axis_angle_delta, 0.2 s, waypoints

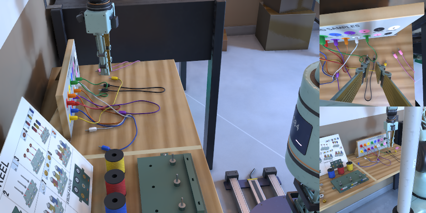R 757 -403 91, 0 1 -100, -22 -97 -1, 22. Base. Camera 649 901 766, -6 -83 -56, -100 9 -2

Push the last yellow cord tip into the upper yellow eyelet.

position: -2.1 -3.7 -1.9; rotation: -0.10 0.08 -0.99 4.0
base: 0.0 0.0 0.0
